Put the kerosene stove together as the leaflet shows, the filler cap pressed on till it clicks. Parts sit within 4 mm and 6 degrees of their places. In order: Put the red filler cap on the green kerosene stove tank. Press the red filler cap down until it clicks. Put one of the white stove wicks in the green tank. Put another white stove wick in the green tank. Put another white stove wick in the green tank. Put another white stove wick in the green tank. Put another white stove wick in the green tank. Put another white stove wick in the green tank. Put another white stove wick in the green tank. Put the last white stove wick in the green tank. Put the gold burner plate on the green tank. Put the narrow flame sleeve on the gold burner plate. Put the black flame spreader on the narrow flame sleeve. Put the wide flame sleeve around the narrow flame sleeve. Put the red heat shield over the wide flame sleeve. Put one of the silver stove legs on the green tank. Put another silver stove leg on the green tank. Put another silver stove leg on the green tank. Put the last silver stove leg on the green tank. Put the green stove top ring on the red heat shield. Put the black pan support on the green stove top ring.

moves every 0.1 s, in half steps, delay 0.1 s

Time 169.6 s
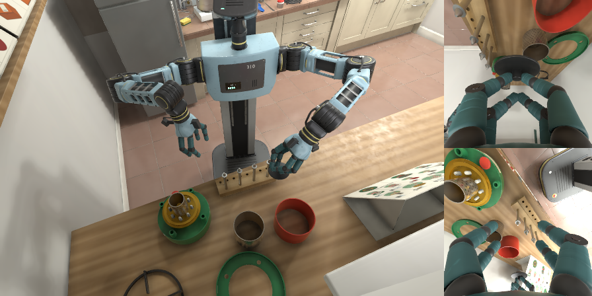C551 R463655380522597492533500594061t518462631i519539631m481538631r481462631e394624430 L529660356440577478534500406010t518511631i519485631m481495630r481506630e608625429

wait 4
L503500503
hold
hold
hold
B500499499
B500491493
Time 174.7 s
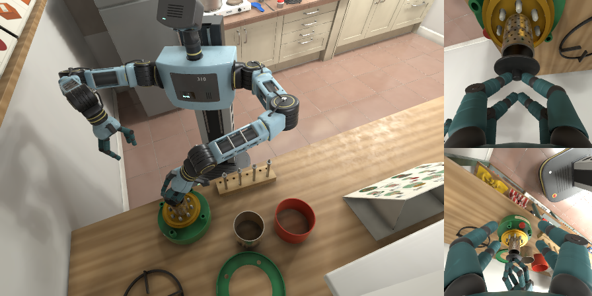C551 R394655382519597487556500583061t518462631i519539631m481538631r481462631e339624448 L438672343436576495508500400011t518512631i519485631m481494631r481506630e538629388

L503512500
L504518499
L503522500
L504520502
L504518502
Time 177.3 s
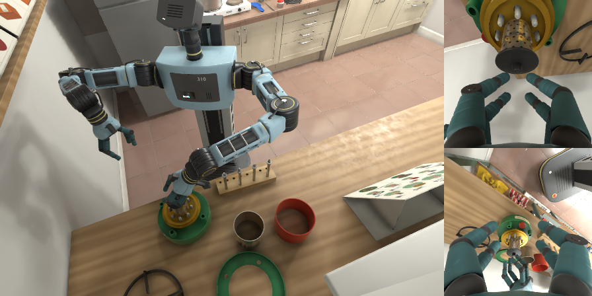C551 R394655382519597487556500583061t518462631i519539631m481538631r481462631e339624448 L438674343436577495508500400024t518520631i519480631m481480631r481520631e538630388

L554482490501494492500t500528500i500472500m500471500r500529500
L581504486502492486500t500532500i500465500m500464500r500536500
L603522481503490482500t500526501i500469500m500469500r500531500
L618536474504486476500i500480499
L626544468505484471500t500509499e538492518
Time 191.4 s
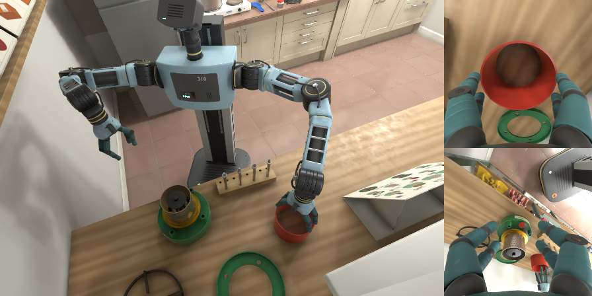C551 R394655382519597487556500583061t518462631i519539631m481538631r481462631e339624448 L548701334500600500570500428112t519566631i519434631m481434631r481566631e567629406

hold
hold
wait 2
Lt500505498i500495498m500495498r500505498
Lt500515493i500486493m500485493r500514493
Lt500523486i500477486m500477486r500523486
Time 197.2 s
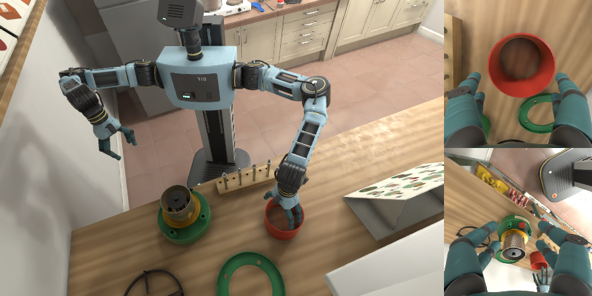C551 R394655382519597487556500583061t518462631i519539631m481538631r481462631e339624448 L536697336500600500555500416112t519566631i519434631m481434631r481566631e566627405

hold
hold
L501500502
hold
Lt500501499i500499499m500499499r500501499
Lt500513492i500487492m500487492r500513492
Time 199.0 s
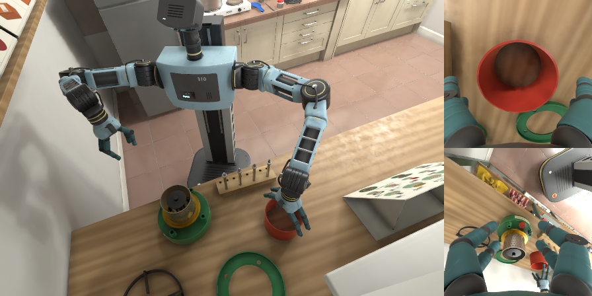C551 R394655382519597487556500583061t518462631i519539631m481538631r481462631e339624448 L539704336500600500555500416112t519589617i519410616m481413618r481589617e567629406

L500532503t500494503r500494503
L500518503500500500500t500494503i500504502m500505503r500494503
Lt500495503i500505503m500506504r500495503
Lt500494504i500505503m500506504r500494504
Li500505503r500494504
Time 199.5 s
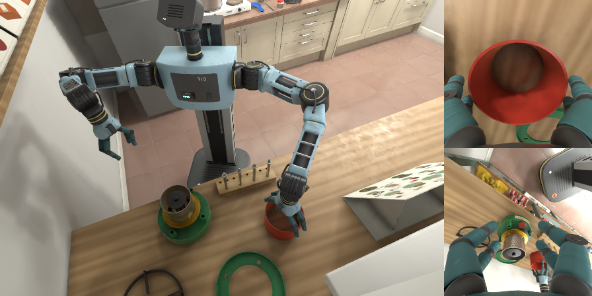C551 R394655382519597487556500583061t518462631i519539631m481538631r481462631e339624448 L539710336500600500555500416112t519580622i519417620m481421623r481581621e566632405

Lt500496503i500504503m500499500
Lt500501500i500504503m500499500r500501500
Lt500502499i500506504
Lt500498501i500503502m500503502r500499501
Lt500489505i500515507m500516507r500485507
Lt500479508i500529510m500530510r500470510
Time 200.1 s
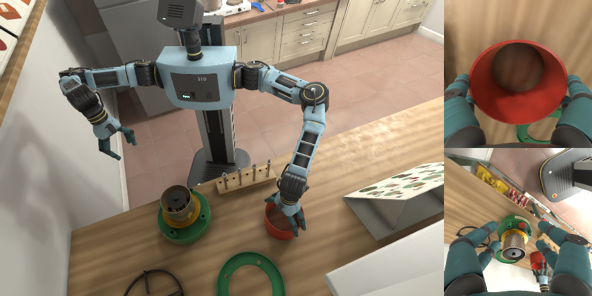C551 R394655382519597487556500583061t518462631i519539631m481538631r481462631e339624448 L539709336500600500555500416112t519578624i519422624m481422624r481579624e566632405

Lt500473509i500541510m500540510r500460510
hold
Li500540509m500539509
L500494503
L498480501i500539509
L491458502
L480438504e497472503
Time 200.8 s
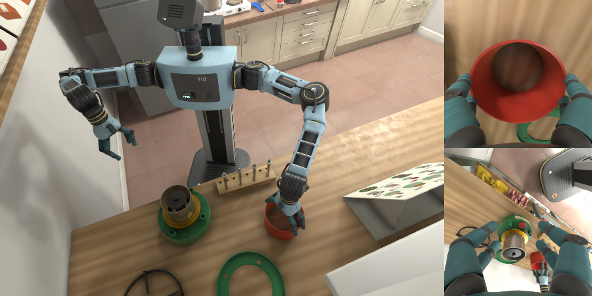C551 R394655382519597487556500583061t518462631i519539631m481538631r481462631e339624448 L538708336500600500555500416112t520574625i519426626m481426626r481575626e566631405

L461424506500502500500
L441418506500506500500t499471501i500539499m500539499r500461499
L423406506500508500500t500474498i500531495m500531495r500468495
L422414509t500504498i500490497m500491497r500510497
L448442509t500504498i500490498m500491498r500511498
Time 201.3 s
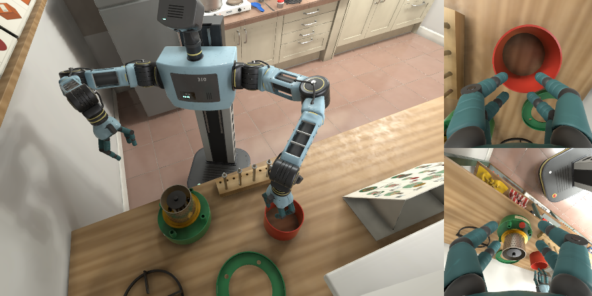C551 R394655382519597487556500583061t518462631i519539631m481538631r481462631e340624448 L527691337500600499552499415041t519534632i519477632m481477632r481523632e564624404

L472472507503502500500t500494499i500501499m500502499r500499499
Lt500497499i500506499m500506499r500494499
Lt500495500i500505500m500505500
Lt500495500i500505500m500505500r500495500
Lt500495500r500495500
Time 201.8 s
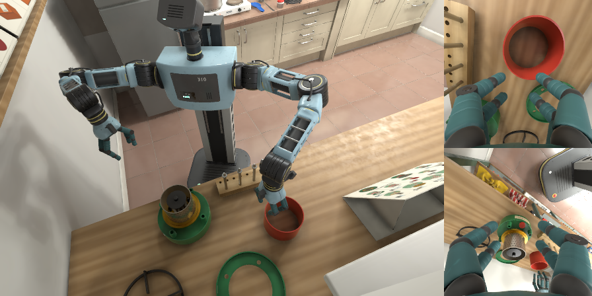C551 R394655382519597487556500583061t518462631i519539631m481538631r481462631e340624448 L524688338500600501551500414042t519533631i519474631m481475631r481526631e562623403

Lt500495500i500505500m500505500r500495500
Lt500498500i500501500m500501500r500498500
L508502501t500510500i500483500m500482500r500517500
L521508501t500523500i500470500m500469500r500530500
L537518498t500533500i500462500m500461500r500538500
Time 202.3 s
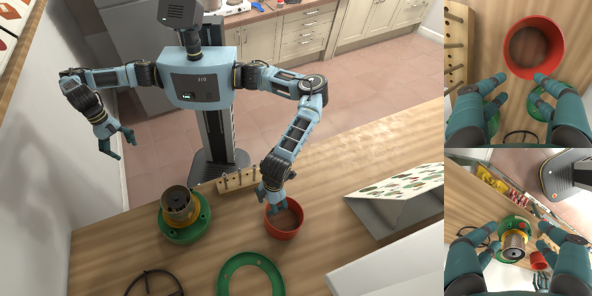C551 R394655382519597487556500583061t518462631i519539631m481538631r481462631e340624448 L525688338500600501551501414059t519540632i519464632m481465632r481536632e563623403

L552530497t500526499i500470499m500469499r500530499
L557544495
L557554495m500492499
L550556495497500500500t500502500
L539548497
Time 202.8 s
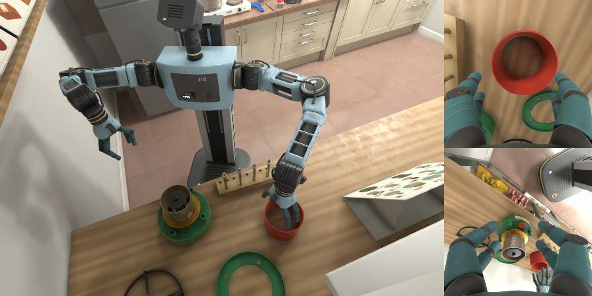C551 R394655382519597487556500583061t518462631i519539631m481538631r481462631e340624448 L534695336500600501551501414112t519565631i519435631m481434631r481565631e565626405

L526534500
L514520502
hold
hold
hold
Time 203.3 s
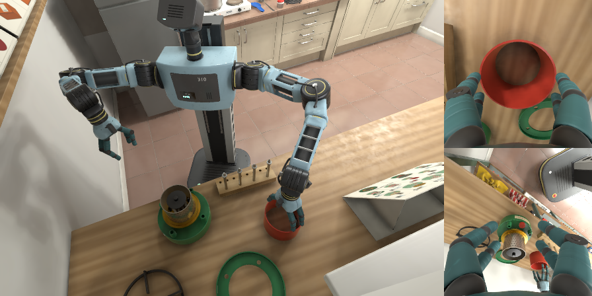C551 R394655382519597487556500583061t518462631i519539631m481538631r481462631e340624448 L538701336500600500551500414112t519566631i519434631m481434631r481565631e567629406

Lt500501499i500498499m500499499r500502499
Lt500513492i500486492m500487492r500514492
Lt500526484i500474484m500474484r500526484
Lt500525483i500475483m500475483r500525483
Lt500515489i500483488r500517488
hold
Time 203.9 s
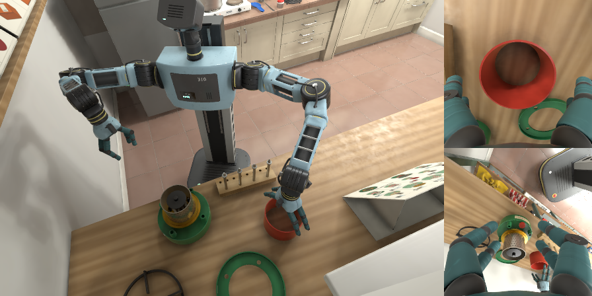C551 R394655382519597487556500583061t518462631i519539631m481538631r481462631e340624448 L538701336500600500551500414112t519592615i519410617m481410617r481589617e567629406

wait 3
L500500503t500498501i500502501m500499499r500499501
L501516502500498500500t500488508i500512508m500506504r500488508
L501534502
L501546502t500494504i500506504m500506504r500494504
L500546503t500497502i500504502m500505503r500496502
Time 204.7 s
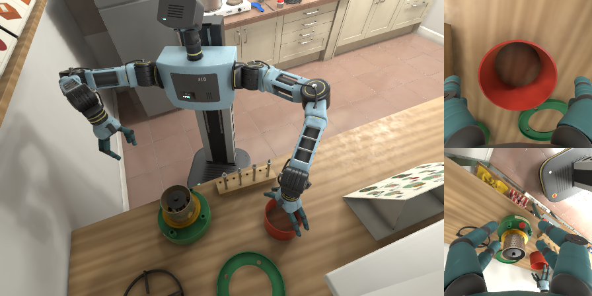C551 R394655382519597487556500583061t518462631i519539631m481538631r481462631e340624448 L538704336500600500552500415112t519584620i519415619m481414619r481585620e566630405

L500532503500500500500t500497502i500505503m500505503r500497502
Lt500499501i500502501m500502501r500498501
Lt500497502i500506504m500505503r500495503
Lt500501499i500499499m500500499r500500499
Lm500499499r500501499
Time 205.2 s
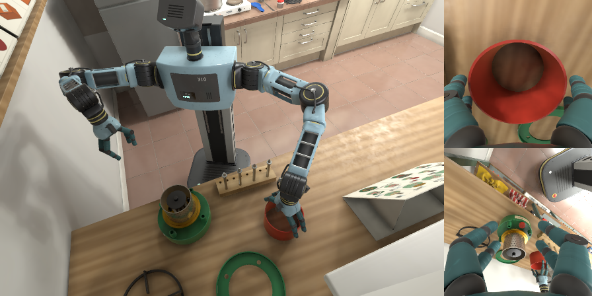C551 R394655382519597487556500583061t518462631i519539631m481538631r481462631e340624448 L538709336500600500552500415112t519582622i519419622m481419622r481582621e566632404

hold
Lt500496503i500505504m500505504r500495504
Li500506504
Li500505503r500496503
Lt500493505i500501501m500501501r500493504
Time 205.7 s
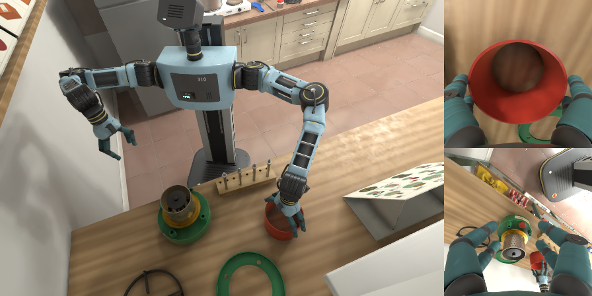C551 R394655382519597487556500583061t518462631i519539631m481538631r481462631e340624448 L538709336500600500552500415112t519580623i519421623m481421623r481579623e566632404

Lt500493504r500498501
Lt500490504i500513506m500515507r500486506
Lt500483506i500530510m500531510r500473509
Lt500475507i500543510m500544510r500460509
Li500541510
hold
Lm500540509
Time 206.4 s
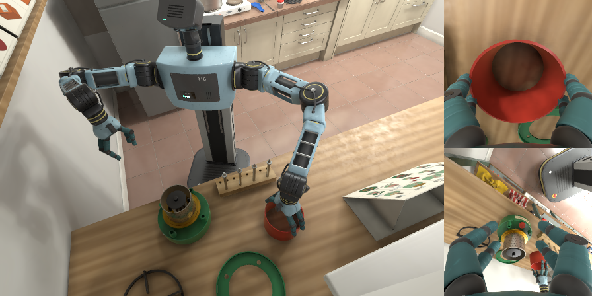C551 R394655382519597487556500583061t518462631i519539631m481538631r481462631e340624448 L538709336500600500552500415112t520574625i519425625m481425625r481574626e566632404

Lt499476508
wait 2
L501500502
L501496502
L501492502
L501486502
L500480503
L500476503t498476508m500541509
L500476503
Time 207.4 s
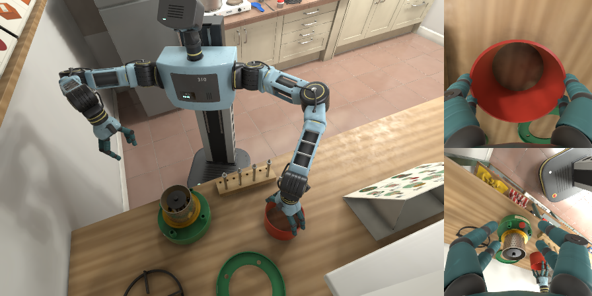C551 R394655382519597487556500583061t518462631i519539631m481538631r481462631e340624448 L538707336500600500552500415112t520574625i519425625m481425625r481574626e566631405

L498478501
hold
L498490501
hold
hold
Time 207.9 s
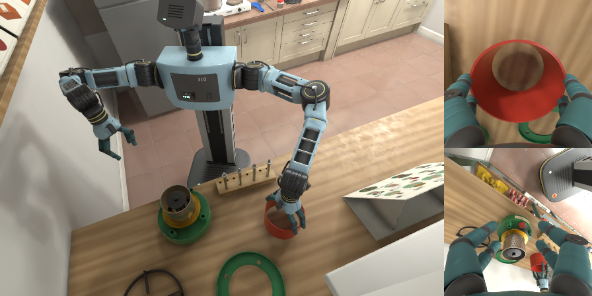C551 R394655382519597487556500583061t518462631i519539631m481538631r481462631e340624448 L538704336500600500552500415112t519574625i519425625m481425625r481574626e566630405

L500496503
hold
L493496503500502500500
L478494502500504500500
L460492501500506500500
L443490502500510500500e475488479
L430488502500512500500
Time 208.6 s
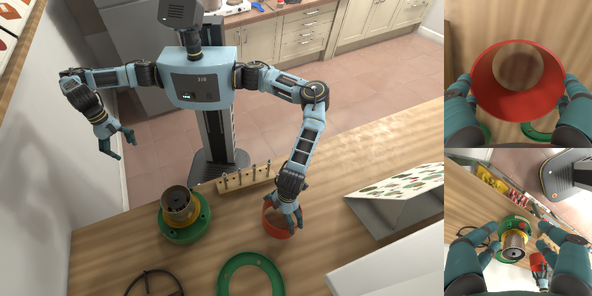C551 R394655382519597487556500583061t518462631i519539631m481538631r481462631e340624448 L535704336500600500550500414112t519574625i519425625m481425625r481574626e565630404

L424486502500514500500
L422486502500514500500
L420486503500514500500
L424488502500512500500i501540509m501541509r501462508
L433488503498512501500
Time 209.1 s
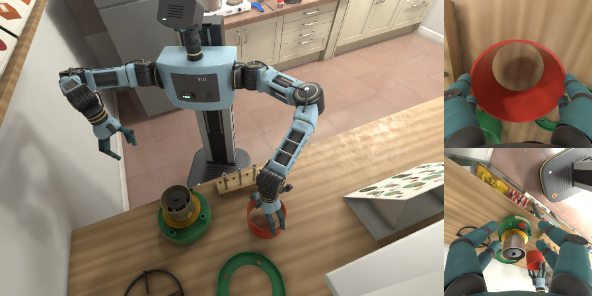C551 R394655382519597487556500583061t518462631i519539631m481538631r481462631e340624448 L520702336500600500542500409112t519574625i519425625m481425625r481574626e560628400

L443490502498510501500i501540509m501542509r501463508
L456492502498508501500i501540509m501542509r501463508
L468494502
Li501540509m501541509r501463508
L493496503501502502500i501540509m501541509r501463508
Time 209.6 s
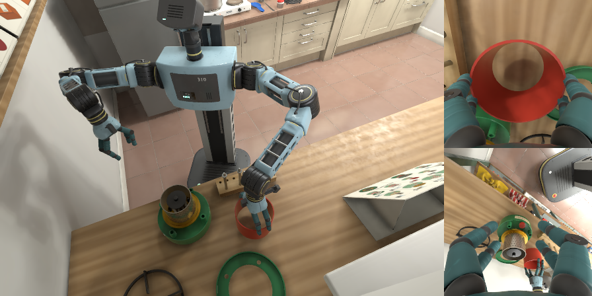C551 R394655382519597487556500583061t518462631i519539631m481538631r481462631e340624448 L510701336500600500537500407112t519574625i519425625m481425625r481574626e554627396

Li501540509m501542509r501463508
L500496503i501540509m501542509r501463508
Li501540509m501542509r501463508
L498494501i501540509m501542509r501463508
L490482503t498477507i501540509m501542509r501463508
L477464506i501540509m501542509r501463508
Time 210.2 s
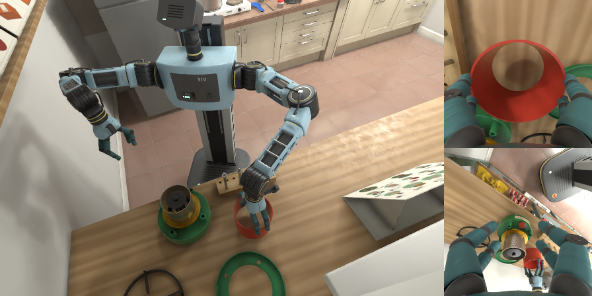C551 R394655382519597487556500583061t518462631i519539631m481538631r481462631e340624448 L509701336499600501536501407112t519574625i519425625m481425625r481574626e554627396

L461440509499502498500i501540509m501542509r501463508
L446422513499504498500i501541509m501542509r501463508
L432404514500506500500i501541509m501542509r501463508e465458492
L423392516500506500500i501541509m501542509r501463508e456452490
L417384515500506500500i501541509m501542509r501463508e447450489
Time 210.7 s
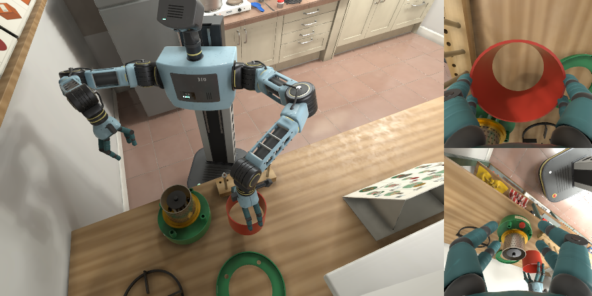C551 R394655382519597487556500583061t518462631i519539631m481538631r481462631e340624448 L500688337500600500534500406112t519574625i519425625m481425625r481574626e549620395

L414382518500508500500i501541509m501542509r501463508e440450489
L411380518500508500500i501541509m501542509r501463508
L414384518500510500500i501541509m501542509r501463508
L417390515500512500500i501541509m501542509r501463508
L423404513500514500500i501541509m501542509r501464508
